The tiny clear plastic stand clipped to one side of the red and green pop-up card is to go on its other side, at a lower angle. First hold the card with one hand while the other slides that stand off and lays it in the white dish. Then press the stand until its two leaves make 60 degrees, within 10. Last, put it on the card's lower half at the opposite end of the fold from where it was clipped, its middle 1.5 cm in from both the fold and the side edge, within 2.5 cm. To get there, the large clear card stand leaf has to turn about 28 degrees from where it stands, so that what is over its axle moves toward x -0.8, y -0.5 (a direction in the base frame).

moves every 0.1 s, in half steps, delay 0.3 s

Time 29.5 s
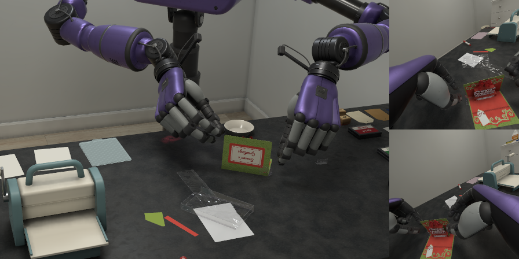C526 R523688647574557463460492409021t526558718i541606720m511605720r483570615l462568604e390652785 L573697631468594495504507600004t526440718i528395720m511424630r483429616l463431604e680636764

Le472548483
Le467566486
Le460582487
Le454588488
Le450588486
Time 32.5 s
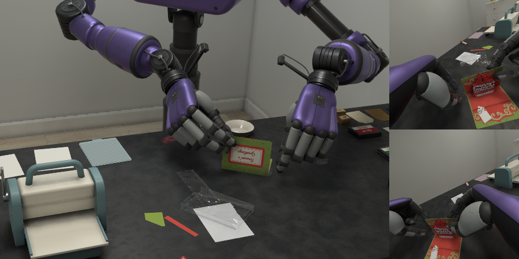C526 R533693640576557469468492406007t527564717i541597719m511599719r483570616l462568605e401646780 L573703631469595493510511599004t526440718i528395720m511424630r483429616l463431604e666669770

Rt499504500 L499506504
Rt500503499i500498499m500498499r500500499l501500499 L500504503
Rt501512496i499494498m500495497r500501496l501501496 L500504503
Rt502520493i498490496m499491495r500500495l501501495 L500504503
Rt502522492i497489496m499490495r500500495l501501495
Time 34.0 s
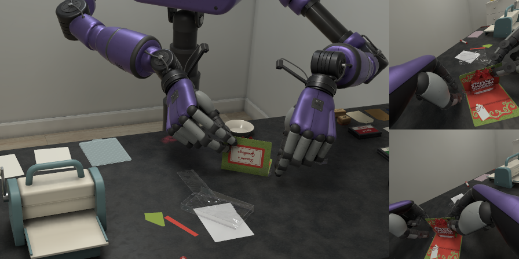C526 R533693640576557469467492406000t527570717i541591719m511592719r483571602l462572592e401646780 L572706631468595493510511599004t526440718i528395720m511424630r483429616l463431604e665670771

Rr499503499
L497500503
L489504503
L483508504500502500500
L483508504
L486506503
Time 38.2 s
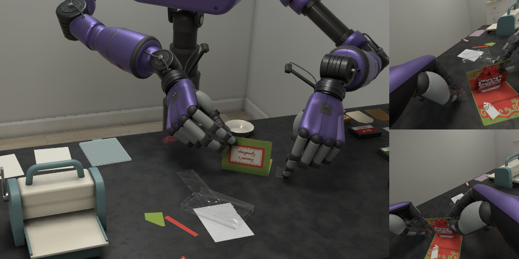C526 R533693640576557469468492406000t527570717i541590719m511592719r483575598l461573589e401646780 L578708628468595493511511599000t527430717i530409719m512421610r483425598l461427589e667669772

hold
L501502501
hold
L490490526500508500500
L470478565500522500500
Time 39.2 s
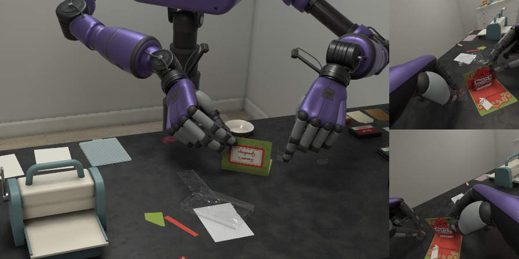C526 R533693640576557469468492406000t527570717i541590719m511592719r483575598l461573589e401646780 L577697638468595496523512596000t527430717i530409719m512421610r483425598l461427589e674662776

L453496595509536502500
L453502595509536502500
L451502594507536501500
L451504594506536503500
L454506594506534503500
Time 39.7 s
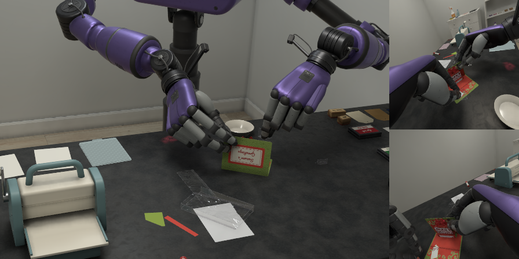C526 R533693640576557469468492406000t527570717i541590719m511592719r483575598l461573589e401646780 L564694664469595504552513585000t527430717i530409719m512421610r483425598l461427589e678661783

L456512592506534503500
L456518590504534501500
L466514569504526501500
L483506536504514501500
hold
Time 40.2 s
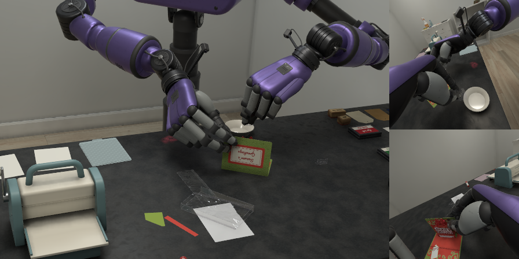C526 R533693640576557469468492406000t527570717i541590719m511592719r483575598l461573589e401646780 L552696689472595515575512565000t527430717i530409719m512421610r483425598l461427589e678662785

L503500503
hold
L502504504t503480493i503521492r499499499
L502516504501500501500t503479492i503522491
L502526504t503478492
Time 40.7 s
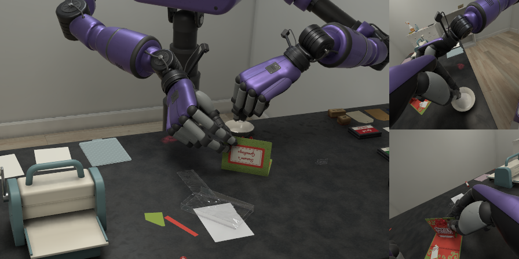C526 R533693640576557469467492406000t527570717i541590719m511592719r483575598l461573589e401646780 L547698698475595519583511555000t527430717i530409719m512421610r483425598l461427589e678662784

L503526503
L503522503
L500518503
L500518503
L501518501
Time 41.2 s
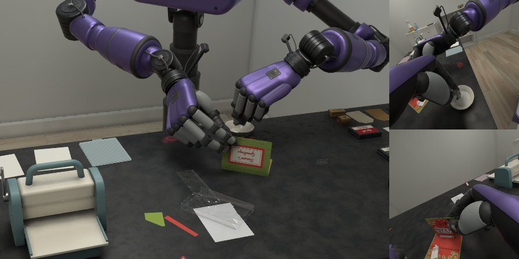C526 R533693640576557469467492406000t527570717i541590719m511592719r483575598l461573589e401646780 L547703698474594520583511555000t527429717i529410719m512421610r482425598l461427589e677664786

L503514503
L503510503
Lt502489496i502511496
L502498504t500499500i500501500l500500501
L502492504t500502500i500499500l500500501
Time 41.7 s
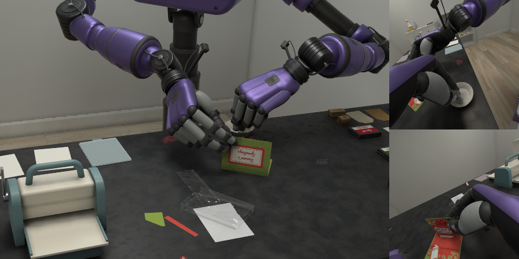C526 R533693640576557469467492406000t527570717i541590719m511592719r483575598l461573589e401646780 L547707698474594520583511555000t527429717i529410719m512421610r482425598l461427589e677666787

L500490503t500503500i500497500l501500500
L501490501t500503500i499495500l501500500
Lt500507500i498490500m500501503r500501503l501501503
L503496503i498490500m500505507r501506506l502503508
L502496504t500504500i499494500m499500509r500501508l501502506
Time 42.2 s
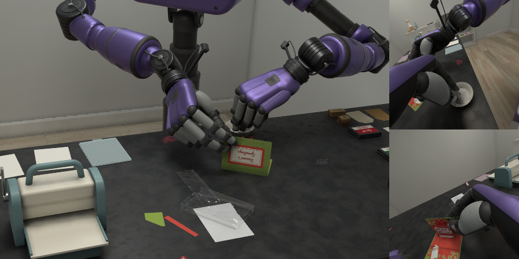C526 R533693640576557469468492406000t527570717i541590719m511592719r483575598l461573589e401646780 L547707698474594520582511555000t526432717i529408720m512421610r482425598l461427589e677666787

Lm499501506r501501505l502504506
Lm500500504r500501504l501503505
Li501500500m499498507r500499506l501502505
Lm499498507r499499506
Lm499498506r500499505l501500503
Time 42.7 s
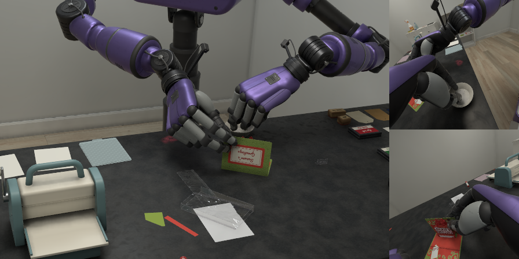C526 R533693640576557469467492406000t527570717i541590719m511592719r483575598l461573589e401646780 L547706698474595520583511555002t526439717i528398720m511423619r483428606l462430596e677666787

L499500507496498499500m499500503r500501503l501500503
L495502517489496498500m500501502r500501502
L494502524484494496500m500501502r500501502
L494500521483494498500m500501502r500501502
L496500516487498499500m500501502
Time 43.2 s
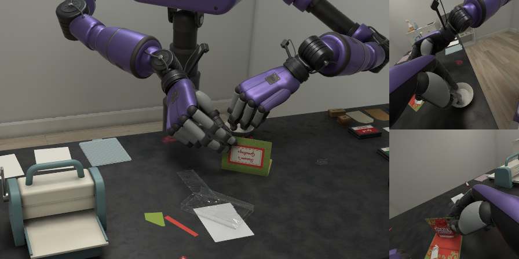C526 R533693640576557469467492406000t527570717i541590719m511592719r483575598l461573589e401646780 L547706699474595519582511556003t526439717i529398720m510422627r483428613l463433603e677666788

hold
L500500503
L500498500501502499500i499500500
Lt500496500i499504500
hold
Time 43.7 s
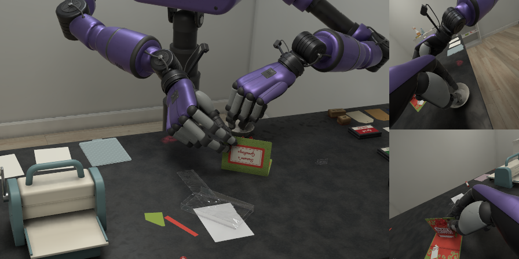C526 R533693640576557469468492406000t527570717i541590719m511592719r483575598l461573589e401646780 L546707702476597506580517557002t526439717i529398720m510424630r483429616l463432604e679668796

Lt500496500i500505500
Lt500496500i501505500
Li501505500
Lt500497500i501505500
Lt500496500i500504500m501500500
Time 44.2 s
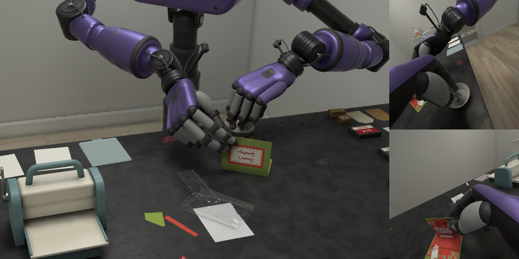C526 R533693640576557469467492406000t527570717i541590719m511592719r483575598l461573589e401646780 L546707701476597507581516557000t526435717i528401720m510424630r483429616l463432604e679667795

hold
Lt500501500
L502500504t500497499i501506498m500500498r500500498l500499499
L502502504499500501500t501492497i502511496m500501494r500500495l501499496
L503502503499500504500t501488496i502512495r500500495l502499495
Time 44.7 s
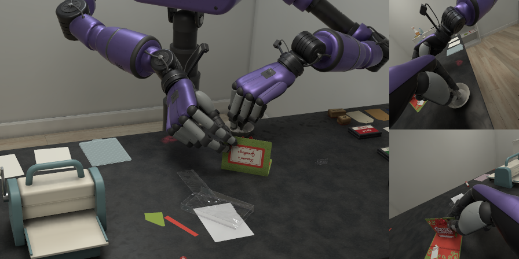C526 R533693640576557469468492406000t527570717i541590719m511592719r483575598l461573589e401646780 L546707701476597507581516557000t526431718i529407720m511424630r483429616l463432604e679667795

L502500504496500510500i502511496m500500494r500500495l502499496
L502500504494500516500m500500494r500500495l501499496
L502502507491500519500m500500494r500499495l501499496
L503504506488498522500m500500495r499499495l500499496
L502506507488500525500m500500495r499499495l500499496
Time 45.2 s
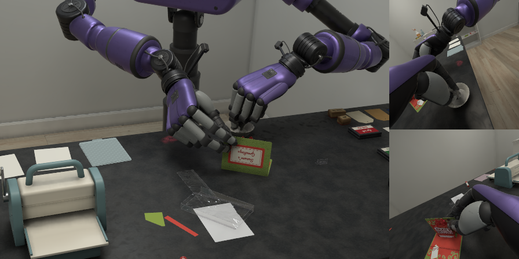C526 R533693640576557469468492406000t527570717i541590719m511592719r483575598l461573589e401646780 L546707701473596505580519556000t527430717i529409719m511425624r483429610l464431599e678670798

L500506506490500526500m500500495r499499495l500499496
L502506504490500523500m500499495r500499495l500499496
L506506505491500522500
L506504505492500517500m500498497r500498497l500498498
L504504504498500511500
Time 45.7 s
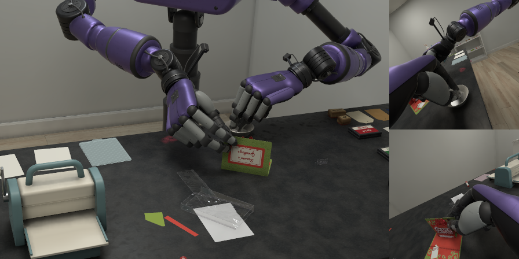C526 R533693640576557469468492406000t527570717i541590719m511592719r483575598l461573589e401646780 L545708702454588495574542553000t527430717i529409719m511424615r483429603l463429593e673682819

L501502501500500506500
Li502512496m500499499r499497499l500500499
hold
Rt504523492m499490495
hold
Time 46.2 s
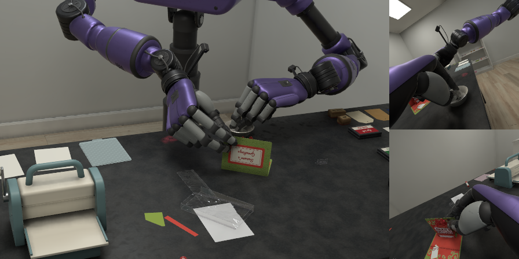C526 R533693640576557469468492406000t527570717i541590719m511592719r483575598l461573589e401646780 L546708702442581489567555550000t527430717i529409719m511422611r483427599l462427590e665690830

L500490503
L500468503
L499452501
L500450503
L503460497500492500500
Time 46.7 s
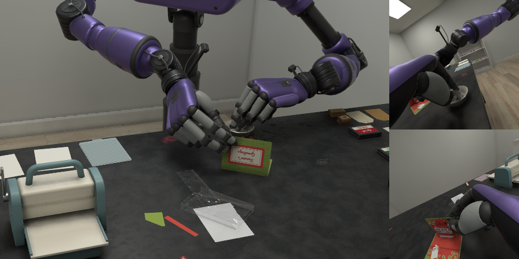C526 R533693640576557469467492406000t527570717i541590719m510592719r483575598l461573589e401646780 L546708702442581489567554550000t527430717i529409719m511421610r482424598l461427589e666690830

L506466484500476500500
L510470468499462501500e487514505
L512470451497458503500e469532498
L509476443496458502500e444554487
L502482439496458499500e417576475
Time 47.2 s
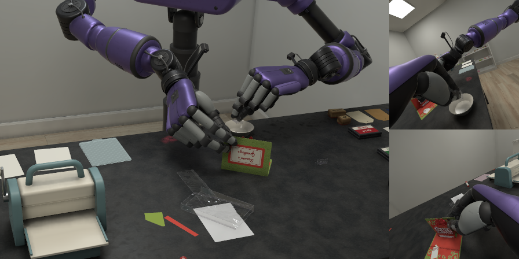C526 R533693640576557469468492406000t527570717i541590719m510592719r483575598l461573589e401646780 L546697700444582485563553556000t527430717i529409719m511421610r482424598l461427589e669687829

L494488445496460499500e396588472
L485494451494468500500e388586468
L481502455494472500500e385578468
L477510457496474499500
L474514457496474499500
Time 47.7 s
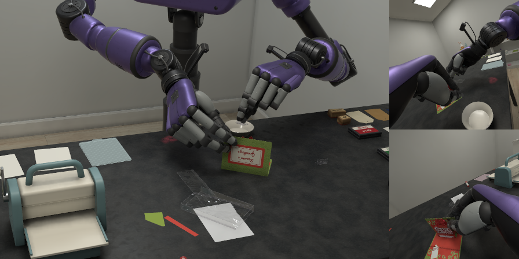C526 R533693640576557469467492406000t527570717i541590719m510592719r483575598l461573589e401646780 L548692684453582466538553576000t527430717i529409719m511421610r482424598l461427589e654700829

L474520457496474499500
L474528454497474500500
L474534454497474500500
L477530466497478500500e403528484
L487514485e454512485
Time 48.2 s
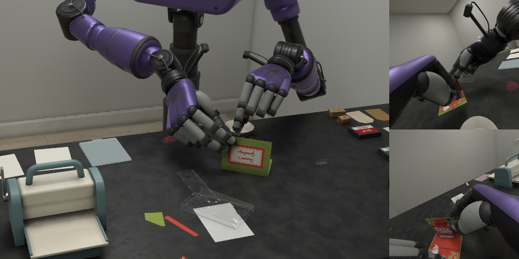C526 R533693640576557469467492406000t527570717i541590719m510592719r483575598l461573589e401646780 L544695672462581456521554582000t527430717i529409719m511421610r482424598l461427589e626717825

hold
L500500503499500499500
hold
hold
L494508495
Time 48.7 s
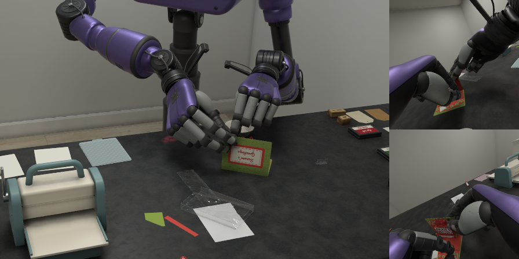C526 R533693640576557469467492406000t527570717i541590719m510592719r483575598l461573589e401646780 L540701663469581449506555583000t527430717i529409719m511421610r482424598l461427589e608723825

L487516488
L485520484e488502475
L488516486e500498473
L493512490e509496476
L494512495e509496478
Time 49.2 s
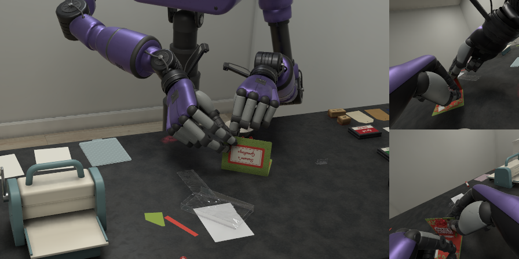C526 R533693640576557469467492406000t527570717i541590719m510592719r483575598l461573589e401646780 L538703662470581450507554584000t527430717i529409719m511421610r482424598l461427589e606724824

L498512496e503500481
L500512497e496502483
L500508497e492502485
L500504500e491500486
Le491502483
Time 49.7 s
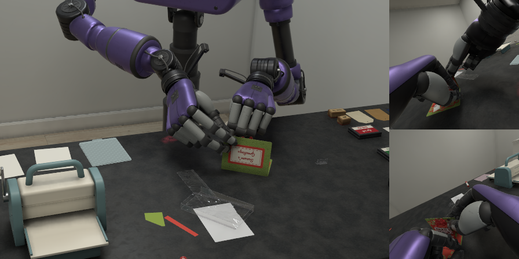C526 R533693640576557469467492406000t527570717i541590719m510592719r483575598l461573589e401646780 L536707659470581449507555584000t527430717i529409719m511421610r482424598l461427589e609723822

Lt501492497i501508497
L501496501t500497499i500503499
L500494503t500501500i500499500
L502490507t500502500i500498500
L502486507t500503500i500497500
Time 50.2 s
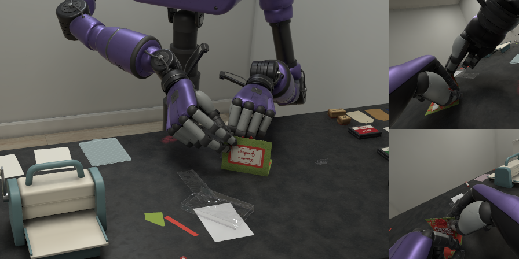C526 R533693640576557469468492406000t527570717i541590719m510592719r483575598l461573589e401646780 L536709659470581449507555583000t527430717i529409719m511421610r482424598l461427589e610723823

L503482508t500504500i499496500
L503480511t500507500i499491500m500504506r500504505l501503506
L505474515t500504500m500501506r500502505l501502505
L509468519500502497500m500502513r501503511l501503510
L527470530497520486500m499500508l500501506e556480475
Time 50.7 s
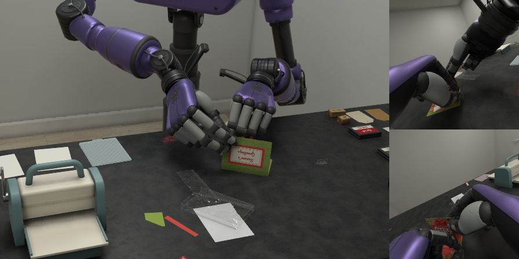C526 R533693640576557469468492406000t527570717i541590719m510592719r483575598l461573589e401646780 L536706660470581449507555583000t526434717i529406719m511421610r482424598l461427589e610723823

L547480538495540473500m499500505r500501504l500501504e604462473
L564486540494550468500m500500504r499500504l501500503e626448472
L571490538494550468500m500500504l501500503e619442471
L571496532495550470500r500500504l501500503e596448466
L568502524496550469500m500500504r500500503l501500502e565460453
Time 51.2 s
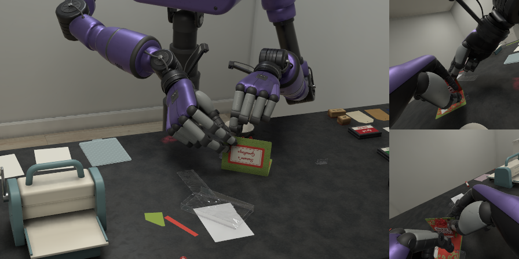C526 R533693640576557469468492406000t527570717i541590719m510592719r483575598l461573589e401646780 L541700666472582451524556580001t526438717i528398719m511424623r483428609l461431599e622719822

L562510516497550468500r500501503l501501502e550464440
L557512512497548468500m500500503e565446429
L543510507499532477500l501501501
L521504501504512490500
L504502501506502497500
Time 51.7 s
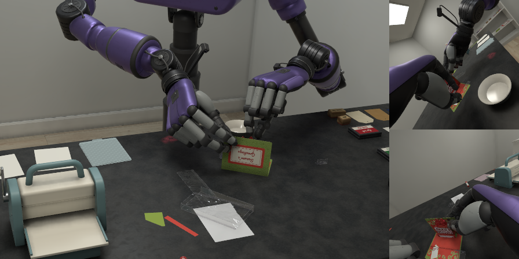C526 R533693640576557469467492406000t527570717i541590719m510592719r483575598l461573589e401646780 L558700674477587456572546552001t526438717i528398719m511424629r483429614l462431603e647705819

hold
hold
L500498503
hold
hold
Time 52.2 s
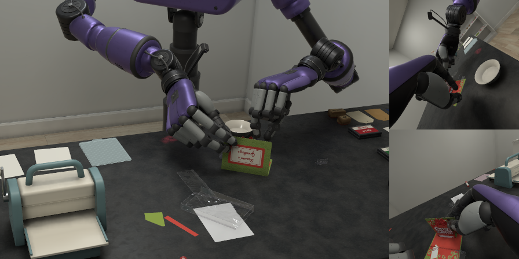C526 R533693640576557469467492406000t527570717i541590719m510592719r483575598l461573589e401646780 L564701675479589459584538540001t526438717i528398719m511424630r483429615l463432604e655699814

L499500501
Rm500491496 L499500501
hold
hold
Lt500500501
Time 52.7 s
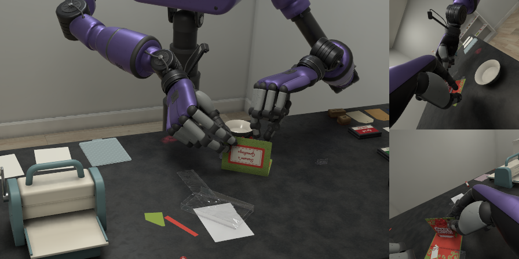C526 R533693640576557469467492406000t527570717i541590719m510592719r483575598l461573589e401646780 L563702675480589459583538541001t526438717i528398719m511424630r483429615l463432604e655699813

Lt513495501i498486503m500500504
Lt554473491i497447502m498492539r500506514l500500503
Lt581444467i502396484m494431586r496474571l498496535
Lt572420441i515379457m491338562r487391592l483450575
Lt525412426m497328510r488329546l465375555
Lt489432440i516455465m503388468r492355490l470367511
